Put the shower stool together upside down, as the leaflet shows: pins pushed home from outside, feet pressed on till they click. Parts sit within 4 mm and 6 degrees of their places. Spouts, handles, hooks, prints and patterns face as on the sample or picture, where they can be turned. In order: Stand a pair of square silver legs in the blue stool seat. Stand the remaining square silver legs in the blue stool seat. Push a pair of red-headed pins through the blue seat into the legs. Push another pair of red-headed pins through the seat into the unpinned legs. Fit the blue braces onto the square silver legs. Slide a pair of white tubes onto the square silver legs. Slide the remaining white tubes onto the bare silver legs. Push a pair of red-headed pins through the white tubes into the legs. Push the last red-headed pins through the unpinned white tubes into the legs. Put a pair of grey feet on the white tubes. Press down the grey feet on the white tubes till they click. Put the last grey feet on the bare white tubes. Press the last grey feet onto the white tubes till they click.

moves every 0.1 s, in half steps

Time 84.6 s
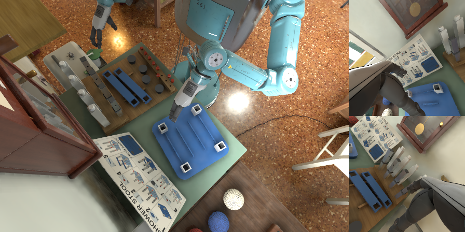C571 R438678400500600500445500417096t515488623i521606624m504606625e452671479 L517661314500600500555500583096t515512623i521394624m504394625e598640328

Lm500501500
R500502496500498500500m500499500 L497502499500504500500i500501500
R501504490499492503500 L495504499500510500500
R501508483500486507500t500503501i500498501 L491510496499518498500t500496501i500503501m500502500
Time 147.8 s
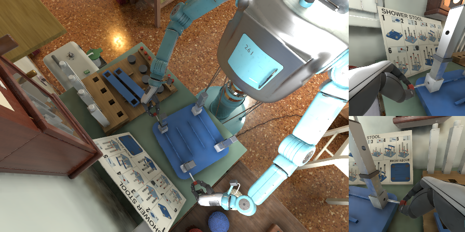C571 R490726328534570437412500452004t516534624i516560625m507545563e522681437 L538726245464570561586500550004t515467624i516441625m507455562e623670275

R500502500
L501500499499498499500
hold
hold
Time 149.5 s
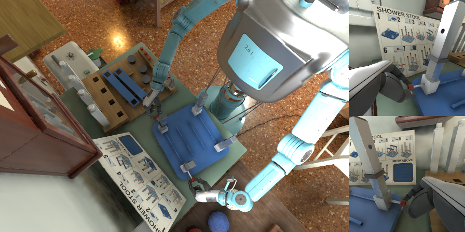C571 R493726324533570437412500453003t515535624i516560625m507545563e524684434 L536726249464570561586500551003t515466624i516441625m507455563e624672277

R510500490t506536481i508464479 L496500513t506464482
Rm500500499 L494500511i508537479
R507498493 L497502509
hold
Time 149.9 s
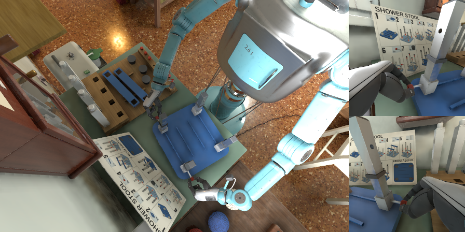C571 R493726323533570437412500453002t515535624i516560625m507545563e525684433 L535726250464571561586500550002t515466624i516441625m507455563e624672277

hold
hold
R513500484 L492500517
R520500472 L486500528
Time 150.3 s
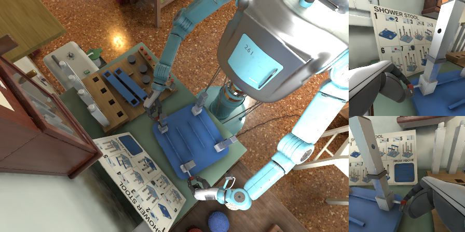C571 R494726322533570437412500453002t515535624i516560625m507545562e525685432 L534726251464571561586500551002t515466624i516441625m507455563e624672277

R524500464 L482502535
R525500463 L480502537
R522500466 L480502537
R521500470 L483502534
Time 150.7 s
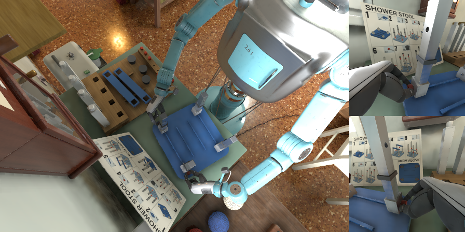C571 R497726316533570437412500453002t514535624i516560625m507545562e528687427 L531726257464571561586500551002t515466624i516441625m507455563e626675279

R515500479 L487502524
hold
R514500483 Li508536480m500500499
hold
hold
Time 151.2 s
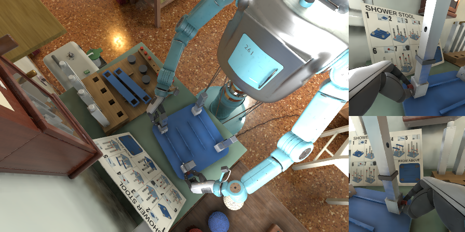C571 R497726315532571437411500454002t514535624i516560625m507545562e528688426 L531726256464571560586500552002t514466624i516441625m507455562e626675279

R510500490 L494502514
R506500497e489492503 L497502509
R501500501e486492506 L500502500
R497500506t504528488i506472487e490494507 L501502496t504472488i506528487
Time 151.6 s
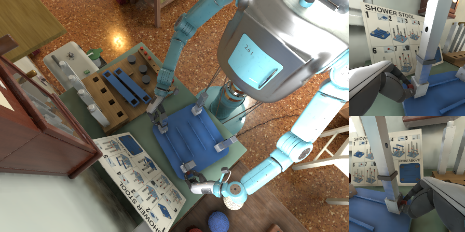C571 R497726316533570437412500453002t515535624i516560625m507545562e527687426 L531726256464570561586500550003t515466624i516441625m507455562e625675279

Rt501510497i502490497e496498504 L503502494t501490497i502510497
R499500504t499500500i500501500 Lt499500500i500499500
Rt499499500i500501500 Lt499501500i500499500
Rt500499500i500501500 L501500499t499502500i499499500
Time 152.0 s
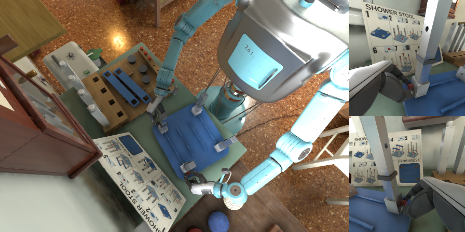C571 R497726316534570437412500453006t514533624i516562626m507545562e526686427 L532726256464570561587500550006t515468624i516438626m507455562e625674279

Rt500498499i500501499 Lt500502499i500499499
Rt500494499i500505499m500500502 Lt500506499i500495499m500500502
Rt500493500i499506500 Lt500506500i500493499m500503504
Rt500495501m500499507 Li499495500m500500505
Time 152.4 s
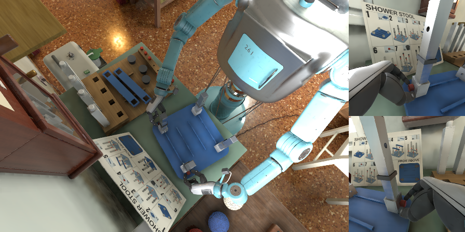C571 R497726316534570437412500453014t514527624i515568625m507545564e526686427 L532726256464570561587500550013t515473624i515433625m507457565e625674279

Rt501498501i500501501m500500506 Lt501501501i500499501m500500506
R499498501i500499500m500500503 L501498499m500500506
R493488510m500500502 L507488490i500501500m499500505
R489478520501498501500m500500502 L511478480m499501503
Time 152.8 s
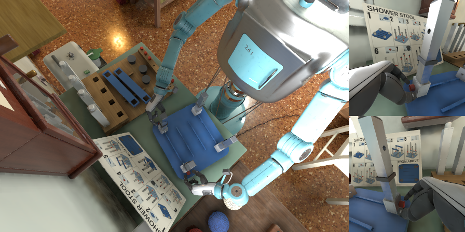C571 R496725318534570437412500453015t515526624i515568625m507544569e526686428 L533725254465570562587500550014t515474625i515433626m506456572e625674278

R487474524506496508500 L515470479491504497500m500500502
R489474523510492515500m499500502 L520468483484506493500m500500502
R492476520514488523500m499500502 L527468493479508490500t500501500
R493476518516486527500m500500502 L534466505476510490500
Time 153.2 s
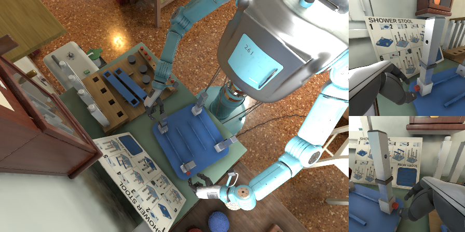C571 R494720323528579445416493447015t515526624i515568625m506544572e522683432 L538718251471579554589501546014t515474625i515432625m506457574e631672275

R494476517516486530500m500500502 L538464521474512489500e565484477
R496478516516486530500t500499500i500501500m500500502 L541462532474512489500
R494478514517486528500 L541460541474512489500
R496480513517486528500 L538460549473512487500
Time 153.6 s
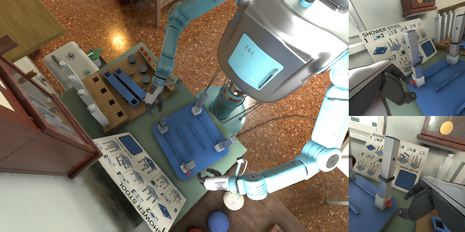C571 R492715327515589457424483437016t515525624i515569625m506544574e518679435 L547711258482590539592502538015t515474625i515432625m506457574e645669270

R496480513517486528500 L531460556472512489500
R496480513517484528500 L524462563472512489500i500499500
R494480511517484528500 L510466569473512487500
R496480510517484528500 L498468571473510487500
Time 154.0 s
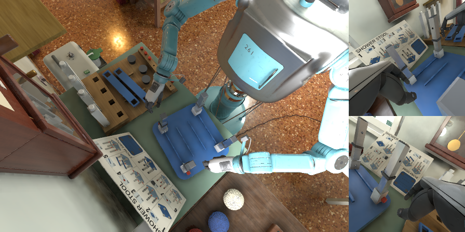C571 R491711330500595469436476427016t515525624i515569625m506544574e514676435 L551704270492598521595501530015t515474625i515431625m506457574e651666269

R496482510516486524500 L483474565474510489500
R494484509513488521500 L475480557479508490500t500501500
R496488507510492515500 L473488544483508492500
R496492504509494511500 L479492530489506494500
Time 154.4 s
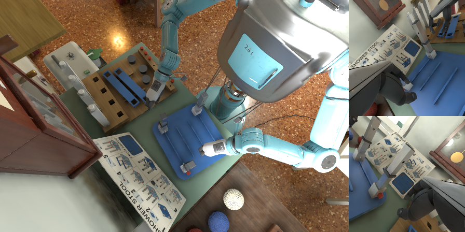C571 R489708332488597477445475420016t515525624i515569625m506544574e512673435 L547700281500600506597499525016t515475625i515431625m506457574e641667269

R497496503 L487496516494502497500
hold
hold
hold
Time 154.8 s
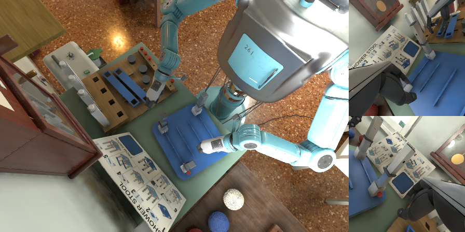C571 R489708332487597479446475419016t515525624i515569625m506544574e511672435 L546700282500600504597499525016t515475625i515431625m506457574e638668270

B498496496
B494487483
B487475465
B480463450
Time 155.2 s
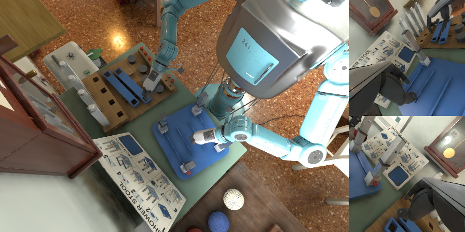C571 R484708349486597480441475423016t515525624i515569625m506544574e512672446 L537700295500600505598499518016t515475625i515431625m506457574e631668275

B476456440
B475453436
B476456439
B480462448
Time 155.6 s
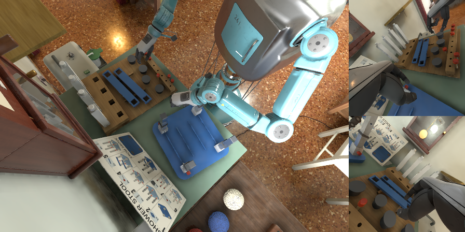C571 R475708397482597482428475436016t515525624i515569625m506544574e521672486 L517700334502600504600498499016t515475625i515431625m506457574e606668296

B485472461
B492485479
hold
hold
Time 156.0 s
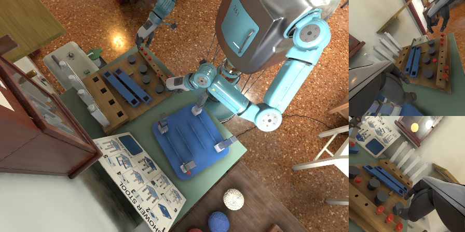C571 R474708411481597483424475440016t515525624i515569625m506544574e527672502 L513699346502600504600499494016t515475625i515431625m506457574e597668306

hold
hold
hold
hold
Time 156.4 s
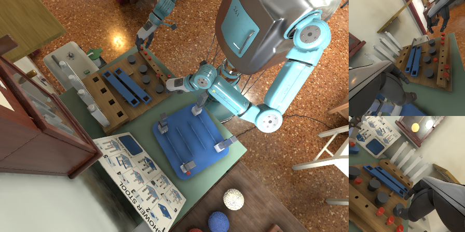C571 R474708410481597484424475440016t515525624i515569625m506544574e527672501 L513700345502600504600499494016t515475625i515431625m506457574e598668305

hold
R501502503504498504500 L499504511495502502500
R499504506509494509500 L497508523487504503500
R500508509516490513500 L497514537480506504500
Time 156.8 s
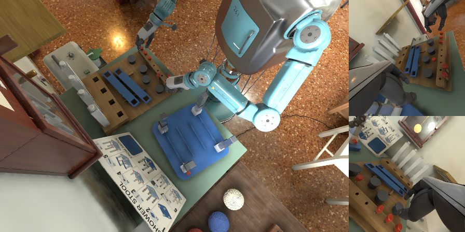C571 R474709411479597486426475437016t515525624i515569625m506544574e527672502 L513701347501600500600499493016t515475625i515431625m506457574e596669306

R499510511521488517500 L494518544473506504500
R499510511526486520500 L492522552469508504500
R500512513528484521500 L492522556466508505500
R500512513528484521500 L492524556465508507500
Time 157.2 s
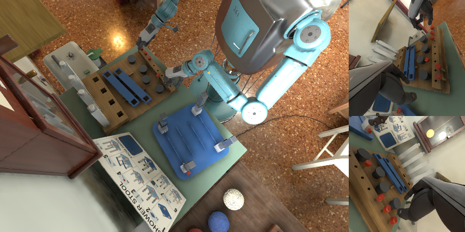C571 R474711414465594502438478425016t515525624i515569625m506544574e526671502 L511705358496597476599501487016t515475625i515431625m506457574e589672314

R500512513528486521500 L492524556465508507500
R498512513529486522500 L492524556466506505500
R499512511529484522500 L494526555466506505500
R498512513530484520500 L494526555465506507500
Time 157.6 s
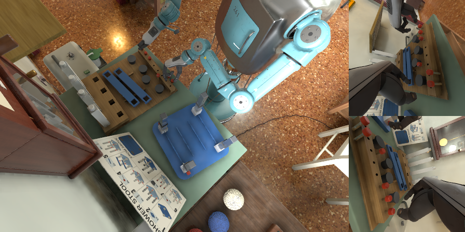C571 R473713417450585516449486415016t515525624i515569625m506544574e525671501 L509710368490588453598501482016t515475625i515431625m506457574e581675326

R498512513529486519500 L494526555465508507500
R499512511527488518500 L496522552468506506500e468502560
R500510509525490517500 L499520547470504505500
R499508506521492513500 L500516536478504504500
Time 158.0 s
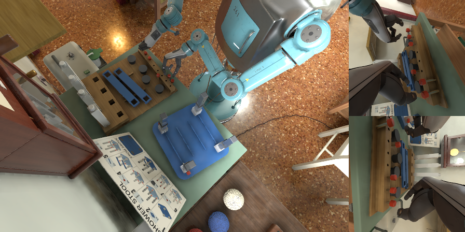C571 R472715420438573527458497409016t515525624i515569625m506544574e525671500 L508714378485574434598501478016t515475625i515431625m506457574e574676339

R497506505513494509500 L503512526486504502500
L501506512493502501500
L500502504
hold
hold
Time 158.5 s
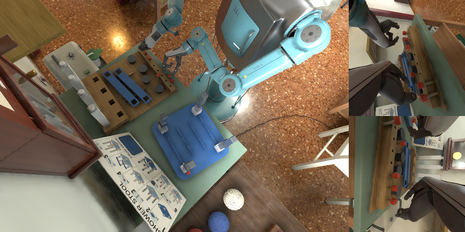C571 R472715420435571528460500408016t515525624i515569625m506544574e525671500 L508715380483571431597500477016t515475625i515431625m506457574e573677343

R500510500 L500510500
R501520498 L500520500
R501526498 L500526500
R500526500 L502524501
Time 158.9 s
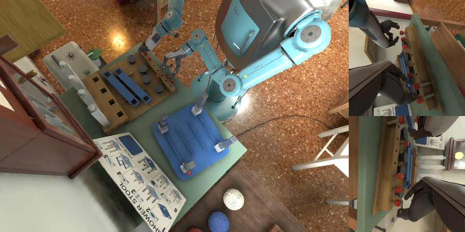C571 R472719420435571528460500408016t515525624i515569625m506544574e526673499 L508719380483571431597500477016t515475625i515431625m506457574e574678344

R500524500 L502524501
R500520500 L500520500
R500512500 L500512500
Re496496500 L500504500
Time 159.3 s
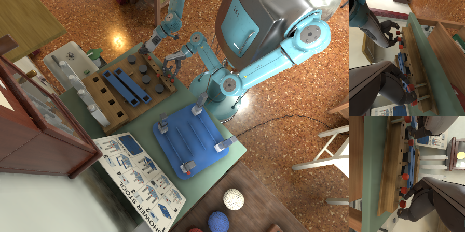C571 R472723420435571528460500408016t515525624i515569625m506544574e527674499 L508723381483571431597500477016t515475625i515431625m506457574e575679344

hold
Rt500503500i500497500 Lt500496500i500503500
Rt500505500i500495500 Lt500494500i500505500
Rt500505500i500495500 Li500505500
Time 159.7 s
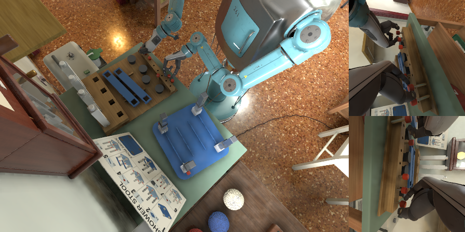C571 R472723420435571528460500408011t515528624i515566626m506544574e526673499 L508723380483571431597500477010t515471625i515434625m506457574e575679344

Rt500505500i500494500 Lt500495500i500505500
Rt500504500i500494500 Lt500495500i500505500
Rt500504500i501494500 Lt500495500i501505500
Rt500501500i500498500 Lt500499500i500502500
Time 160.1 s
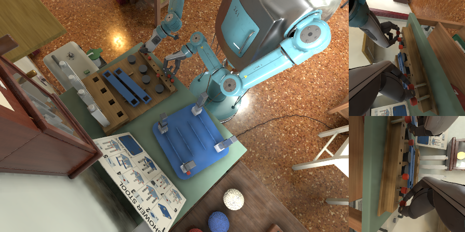C571 R472723420435571528460500408006t515532625i516561626m506544574e526673499 L508723380483571431597500477005t515467625i516438626m506457574e575679344

Rt500505498i501494498m500500499 Lt500495498i501506498
Rt501511496i502490496m500500497 Lt501490496i501510496m500500497
Rt501514495i502487495 Lt501486495i502513495
Rt501513496m500500497 Lm500500497
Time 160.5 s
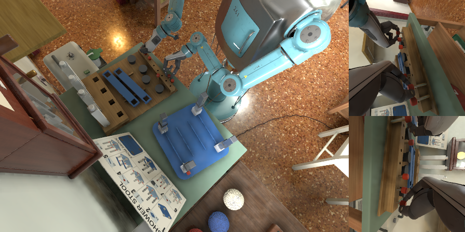C571 R472723420435571528460500408004t515533624i516559625m506544571e526673499 L508723380483571431597500477003t515467624i516440625m506456572e575679344

Rm500500497 Lm500500497
Rm500500497 Lm500500497
Rm500500497 Lm500500497
hold
Rm500500497 Lm500500497
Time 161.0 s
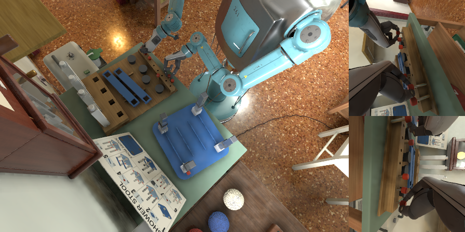C571 R472723420435571528460500408004t515533624i516559625m506544567e526673499 L508723380483571431597500477003t515467624i516440625m506456568e575679344

R500490500 L500492500
R500474500 L500474500
R500458500m500500497 L500458500503500499500m500500497
R500450500497502496500 L499448497507500499500e488484483
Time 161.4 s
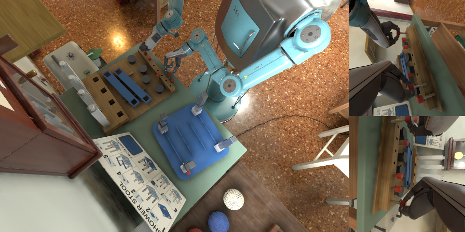C571 R472717420435571528460500408004t515533624i516559625m506545564e525672500 L508717381483572432597500476003t515467624i516440625m506456564e574678343

R498452499490504493500 L499446493513500500500e493484470
R497460496483508489500 L500444482524500501500t502487496m500499499
R497468496479512485500 L505446473533502501500
R496472496477514484500 L504442462536502500500
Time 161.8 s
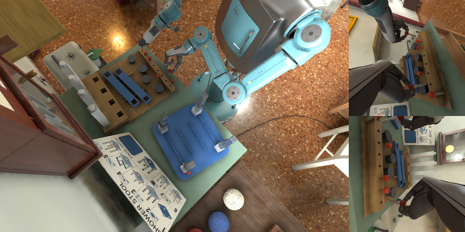C571 R472709420444580523453492412004t515533624i516559625m506544563e523669501 L509705377482583447597505476004t515467624i516440625m507455563e575675335

R496476494475514483500 L506440449536500500500
R497480492475512483500 L507438441536500500500
R498484490476512481500 L511434434536500500500
R498488490476514481500 L511432429537498498500e543470423
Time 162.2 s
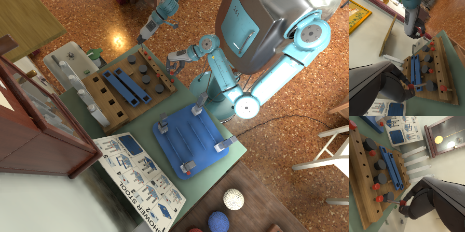C571 R471706418455588514445485418004t515533624i516559625m506544563e523668502 L510694367482593468597511477004t516467624i516440625m507455563e583672320

R499490488476514481500 L513430426537498498500
R501492489474514480500 L515428422537496498500
R503492490474514480500 L516428423537496498500
R504492491474514480500 L517426426537496498500
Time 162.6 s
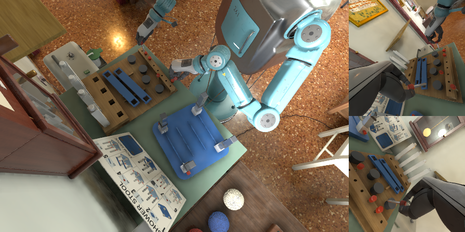C571 R472704415471596499433479429004t515533624i516559625m506544563e524669502 L514677350484599497597516484004t516467624i516440625m507455563e593665305

R506492492476512481500 L519428436535496497500
R510492494478512482500e503500508 L518434446530494497500
R509494496481510484500 L515446461526496497500
R506494496486508488500 L511462474519496498500
